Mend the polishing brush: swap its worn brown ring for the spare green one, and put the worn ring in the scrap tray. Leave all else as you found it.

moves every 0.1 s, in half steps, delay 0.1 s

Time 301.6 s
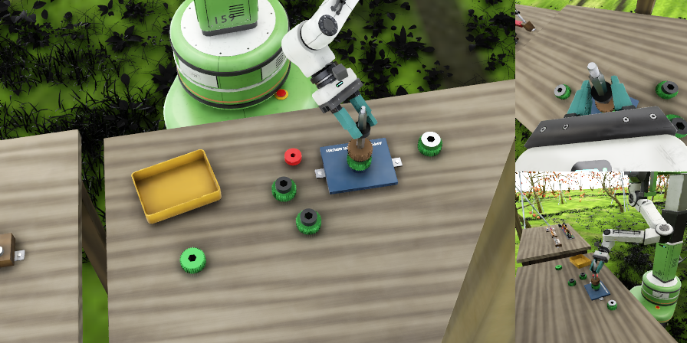C556 R543837500555558440426500432037e554787606

R503402503
R506412506500498500500
R511432513
R520466529500496500500e504484532
R533500550500492500500
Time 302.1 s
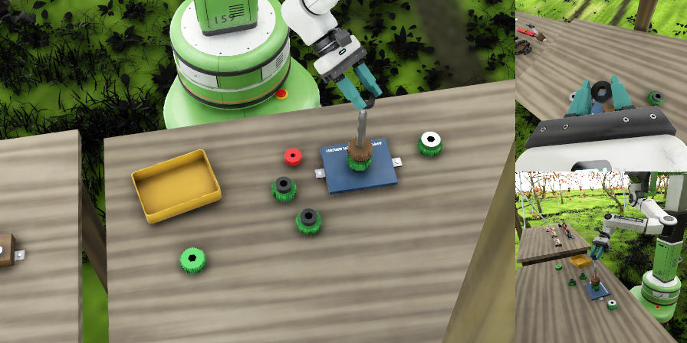C556 R545816503556558441427500431037e558776608

R544526566500490500500
R549538574500488500500
R552544578500486500500
R550550576500488500500
R548556571500488500500
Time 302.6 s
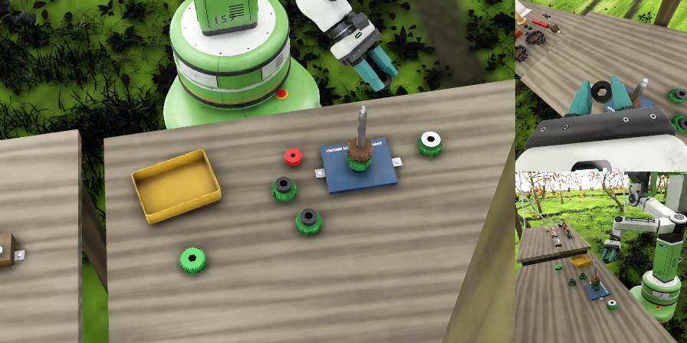C556 R557824521562558447435500424037e554777630

R544564566500490500500
R537576557500490500500e467528555
R530586547500492500500e467538540
R521592533500494500500e469542522
R514596523e471546509
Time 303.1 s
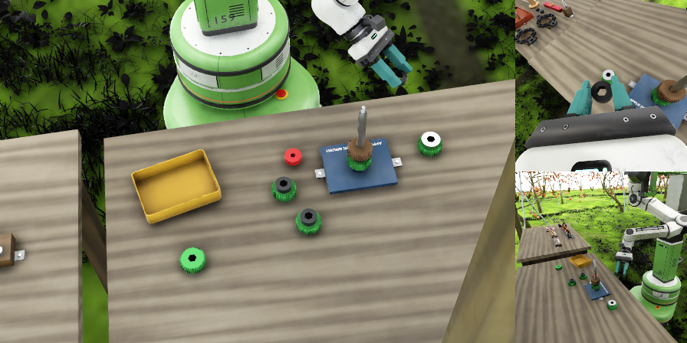C556 R567844536566557452441500419037e546785643

R508600512e472550498
R504602505
R498590501
R498572501
R498552501
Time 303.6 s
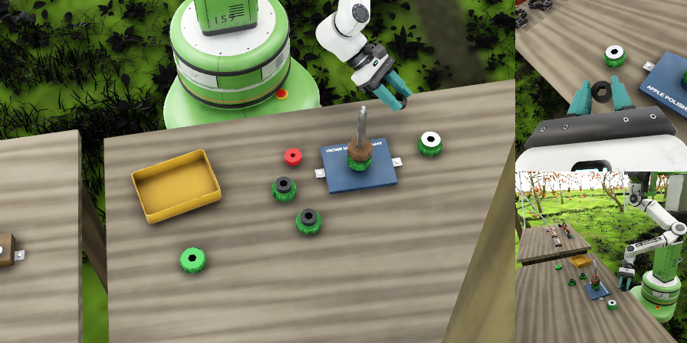C556 R569870538567557452442500419037e540797640

R498534501
R500522500
R500520500
R501514502500500500525
R500506500
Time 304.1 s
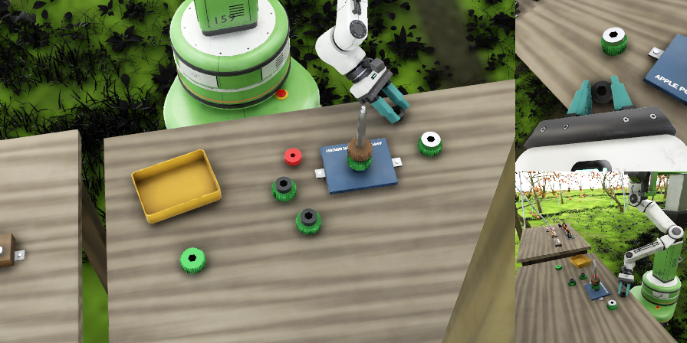C556 R569878538567557452442500419037e538801638

Re494508502
hold
hold
hold
hold
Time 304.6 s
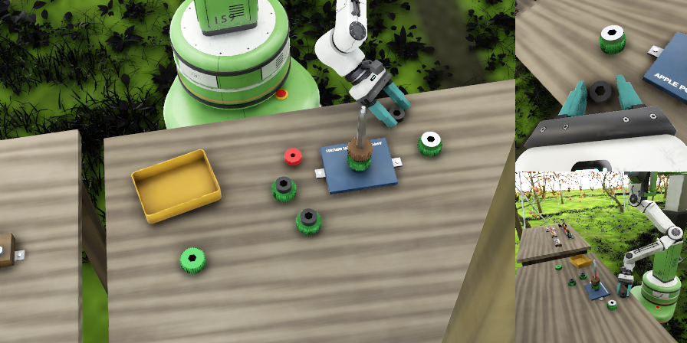C556 R568879538567557452442500419061e537802639

hold
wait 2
R495482510
R483460514500498500519
R460440507500502500500
R442432496500506500500
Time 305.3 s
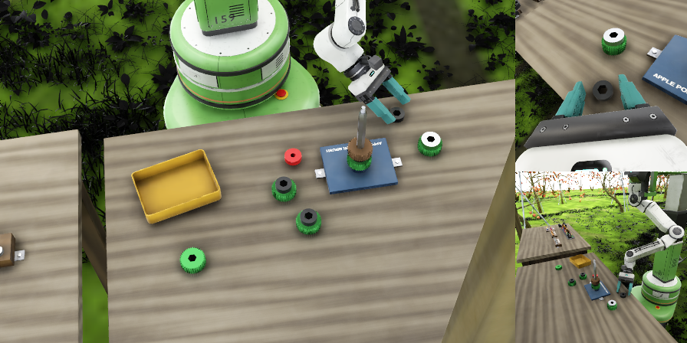C556 R566873540567557453442500418062e538798642

R426446471500510500500e503500495
R416466447500512500500e498522469
R410478435500514500500e497534451
R411482432500516500500e497536444
R418486430500516500500e497536438
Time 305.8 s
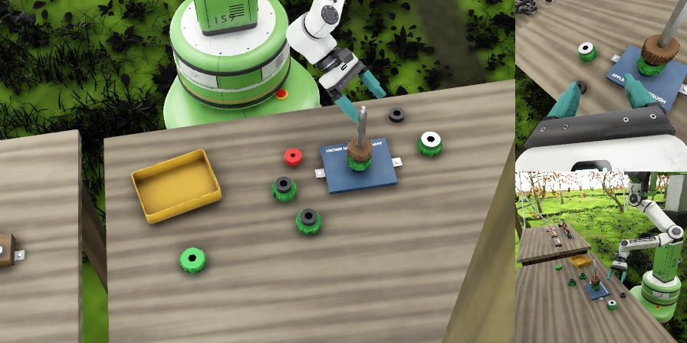C556 R544862529561558446434500425080e538803634

R431488428500514500500e496534434
R466490427500510500500e499524437
R503494430500506500500e505512444
R530496436e510502453
R541498445e511496461
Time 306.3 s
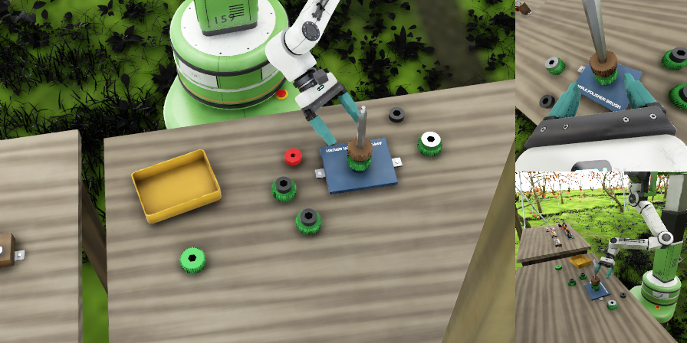C556 R535860510556558441427500432080e539809618

R538498456
R531498467
R519498481
hold
hold
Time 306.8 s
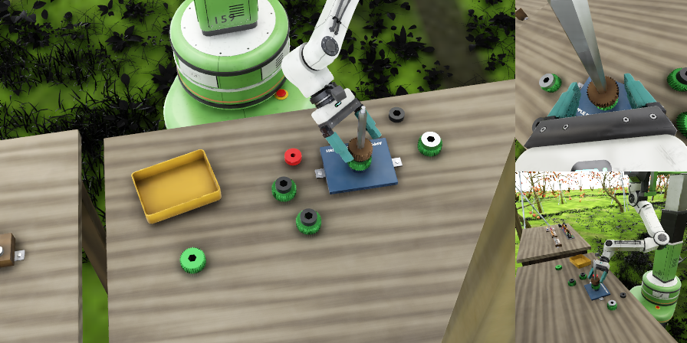C556 R543859501556558440427500432080e541807612

hold
hold
R500500500500502500469
hold
hold
hold
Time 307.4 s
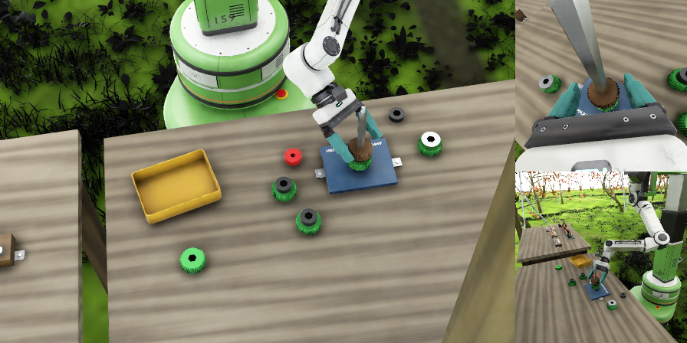C556 R543859501555558440426500432072e541807612

hold
hold
hold
R501500502
R501490502499498498492
R501472502
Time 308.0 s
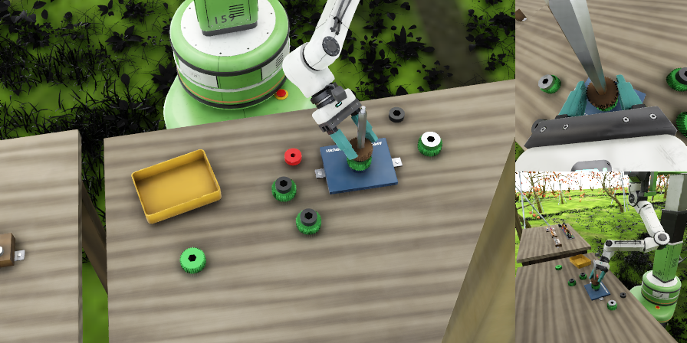C556 R543859501555558440426500432055e541807612

R501448502500500500500
R501428502e520476502
R501416502e521474501
R501412502e522470497
R501410502e523468495
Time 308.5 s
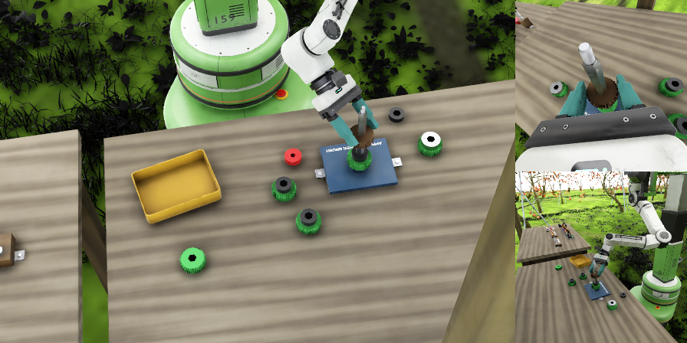C556 R542843501556557440427500432055e546801612

R501410502e523468493
R501412504
R501412504
R494420502
R481434500500502500500
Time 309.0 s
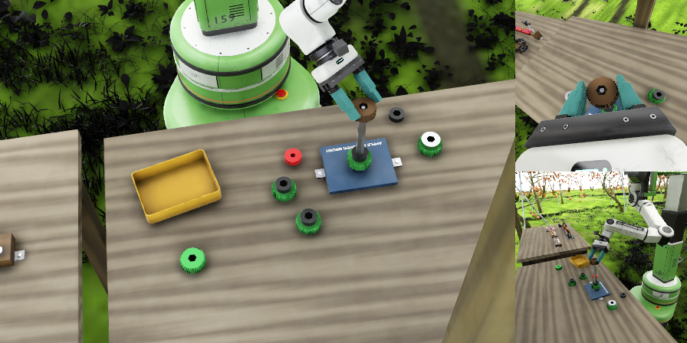C556 R543819501556557440427500432055e552791608

R457462497500506500500
R430492497500508500500e493516471
R409516498500510500500e482532464
R401526498497512499500e479534461
R399528499497512499500e476534453
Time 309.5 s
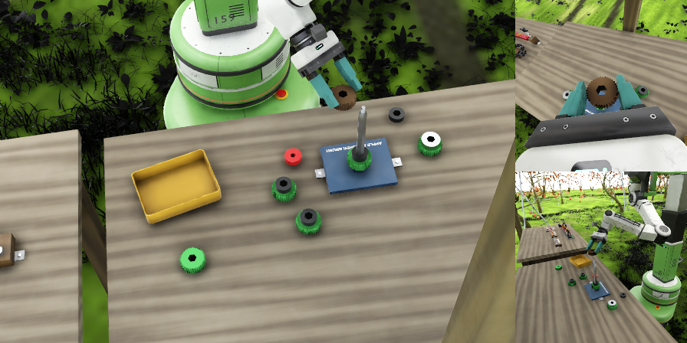C556 R526815501551557436422500437055e550795600

R396528498500512500500e472534446
R396528498503512501500e467534443
R396528498501512502500e463536445
R397528500500512500500e459536444
R397528500500512500500e454536443
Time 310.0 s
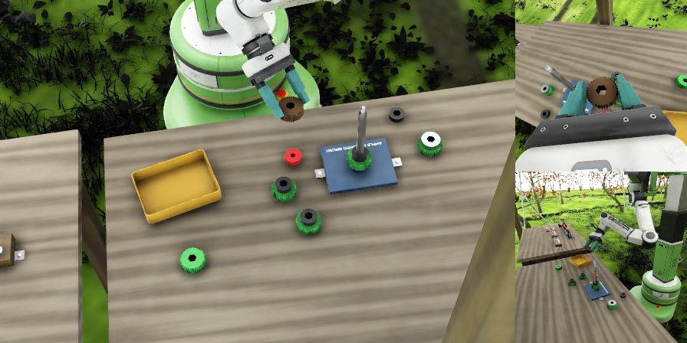C556 R498823500544557431416500446055e541804585

R396528498500512500500e451534444
R396530498500512500500e445534446
R397528500500512500500e442534449
R397528500500512500500e437534453
R397528500498512501500e434532458
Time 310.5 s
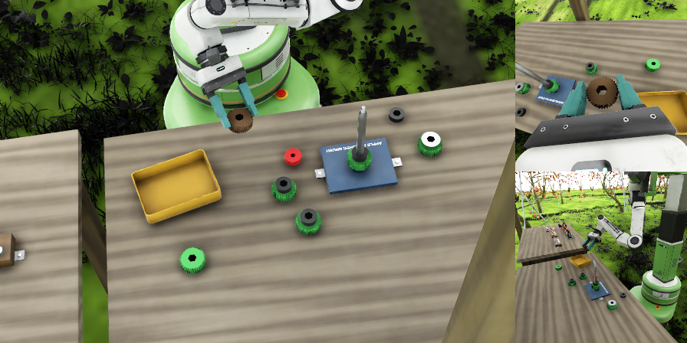C556 R470831500536557427410500456055e525814571

R397528500498512501500e431532461
R397530500500514500500e429530468
R399536499500514500500
R405544499500512500500
R414554500500510500500
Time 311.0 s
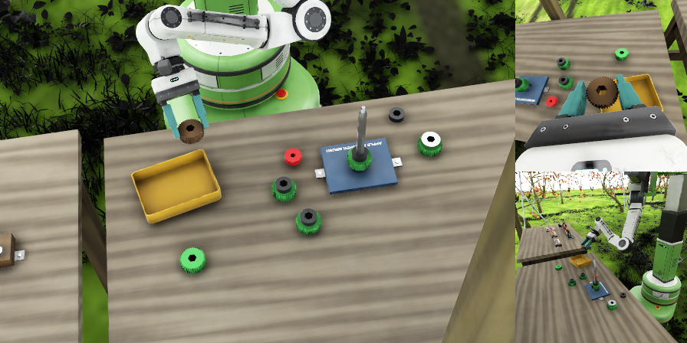C556 R443840500528557423406500466055e506821562

R435554500500508500500
R464548499
R487532500501502502500e491510511
R496514501
hold
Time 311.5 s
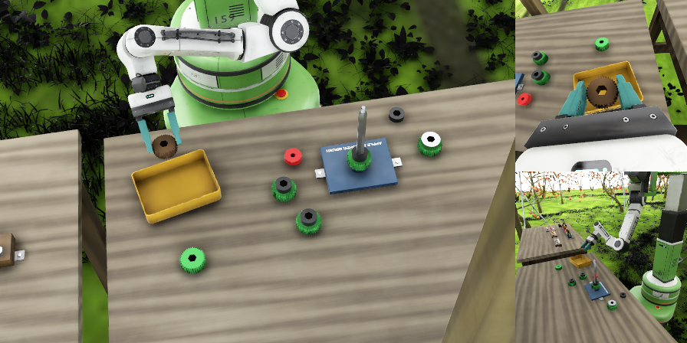C556 R431851500524557422405500470055e500825563

R500500500
hold
hold
R508512485
R513528469
R519552456
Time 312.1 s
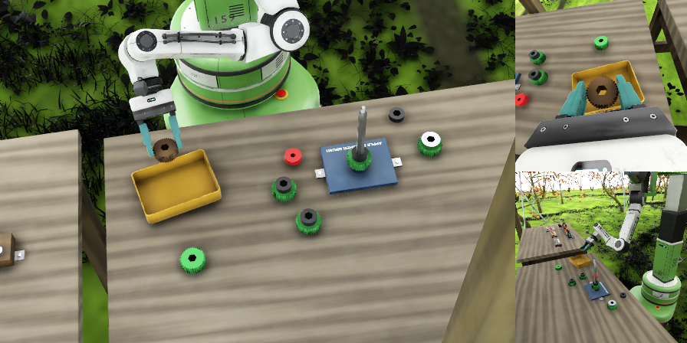C556 R432855496524557422405500470055e500824563

R519572454
R514574466500500500500
R506564486
R501544497e491508511
R500528500
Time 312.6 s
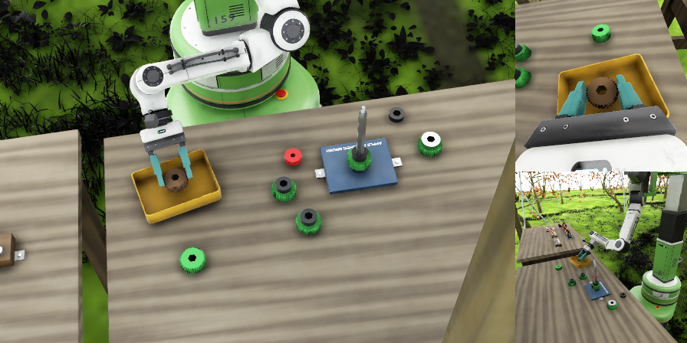C556 R435872489525557422405500470055e500825564

R500522500
R500518500500500500515
R500510500
hold
hold
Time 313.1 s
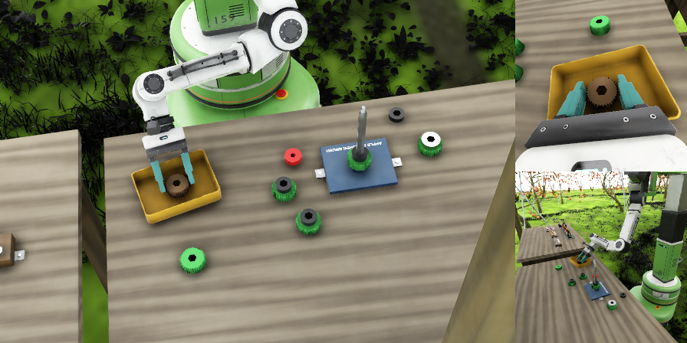C556 R435875489525557422405500470067e499826565

hold
hold
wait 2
R500482500
R499462498500500500510
R505446488500506500500
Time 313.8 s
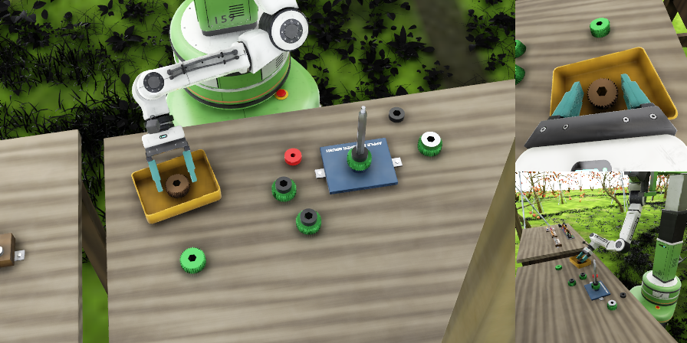C556 R436872489525557422405500470070e500825564

R508442472500512500500
R515456449500520500500e541468476
R518480431500530500500e548460474
R523498421500534500500e553452470
R522504419500536500500e550446465
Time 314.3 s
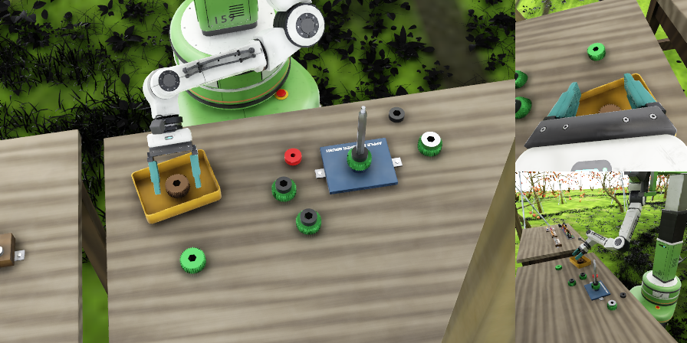C556 R439863474508557418400500491080e511816557

R522506419500536500500
R523506421500536500500
R523508421501536502500
R522508424501536502500
R518504439500528500500
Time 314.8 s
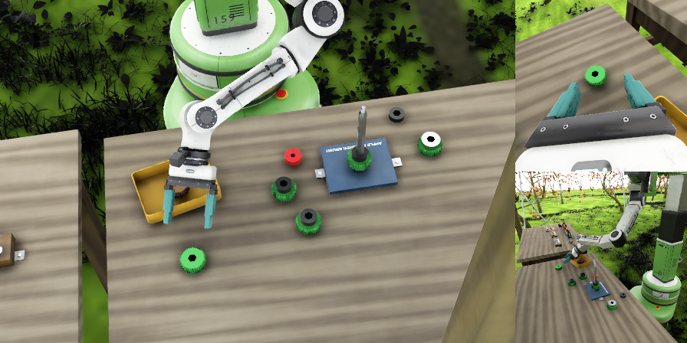C556 R445865453481557420403500523080e519799545

R512502458500520500500
R506502479
R504500492500504500500
hold
hold
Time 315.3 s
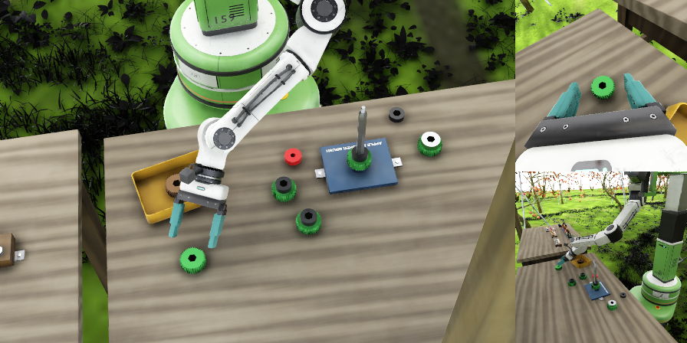C556 R447865447474557422405500532080e520792540

hold
R497516490
R493532479
R492542475
R494544475
R496540480
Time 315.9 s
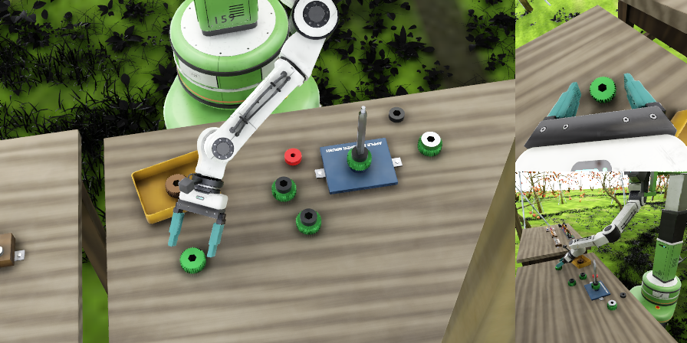C556 R446872443474557422405500532080e512795537

R498530486
R498516494
hold
R500500500
hold
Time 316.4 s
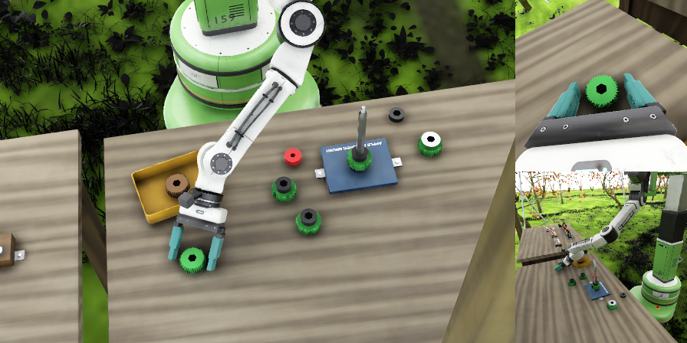C556 R445878440474557422405500532080e509797537

hold
hold
hold
R500498500500500500469
hold
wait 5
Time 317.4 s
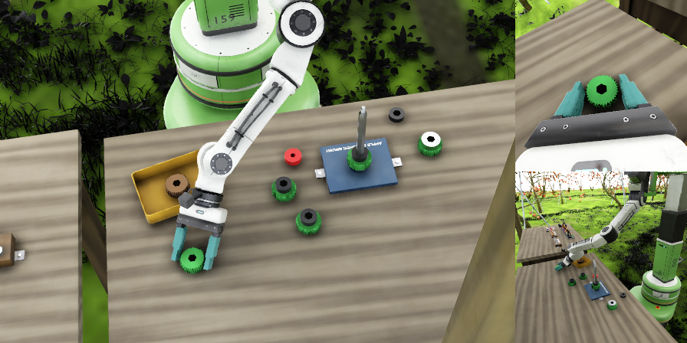C556 R445878440474557422405500532056e509797536

hold
R500496500
R500478500
R500452500500500500493e522478497
R498422501e536460495
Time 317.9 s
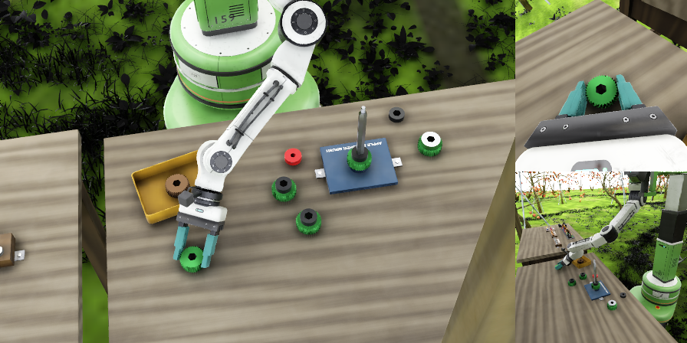C556 R445873440474557422405500532055e511795536

R501398502e541442489
R503388503500498500500e542432488
R510388505500494500500e542436495
R524392515500488500504e547448508
R541398524500482500500e550458519
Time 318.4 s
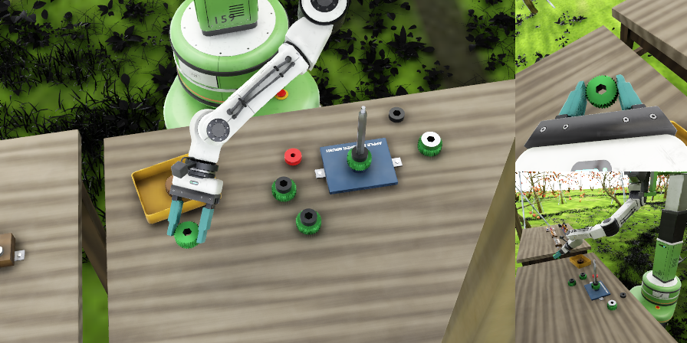C556 R448844442478557421404500528055e523779535

R562416535500474500500e553476533
R575434543500466500500
R583452549500462500500
R586466552500460500500
R588476551500458500500
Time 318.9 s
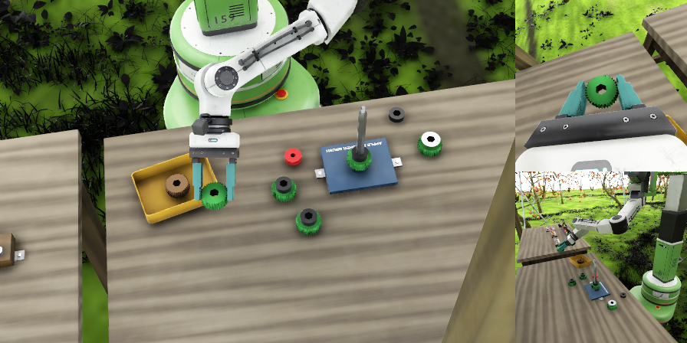C556 R467828454502557418400500498055e536776546

R588480551500458500500
R589482553500458500500
R589482555500458500500
R589482555500458500500
R589482553499458498500
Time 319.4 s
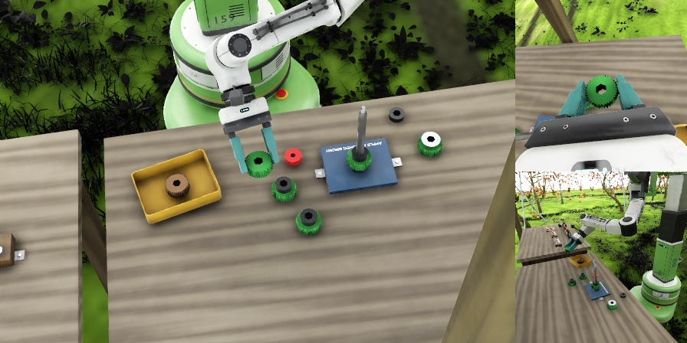C556 R491822469531558424408500461055e543778557

R589482553499458498500
R589482553500460500500
R589482555500460500500e517508541
R589482555500458500500
R587482556500458500500
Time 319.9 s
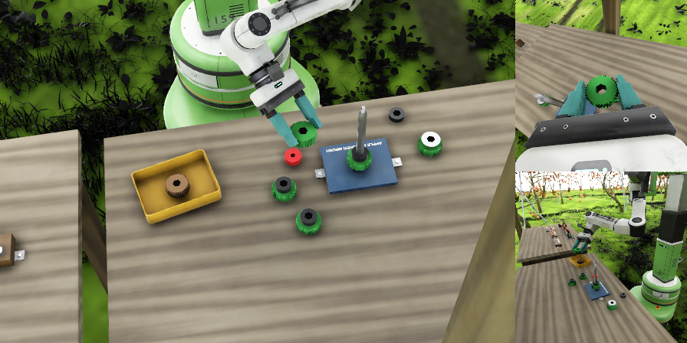C556 R515817484557557441428500431055e549778567

R587482556500458500500
R587480556500458500500
R585482555500460500500
R577492551500464500500
R565502544501468497500
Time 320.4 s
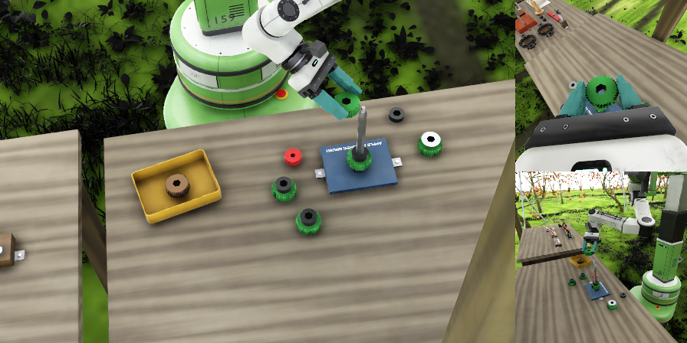C556 R537813498574558465458499409055e554778578

R541520529501480497500
R519532513500490500500
R506524504
hold
hold
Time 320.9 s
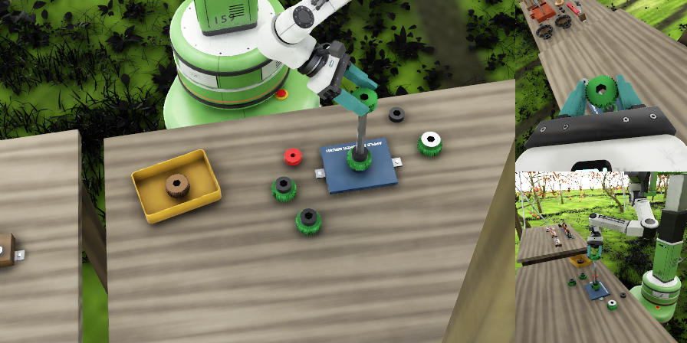C556 R543818502577557473467500406055e553780581

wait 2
R500506500
R500514500
R500520500
R500520500
R500520500
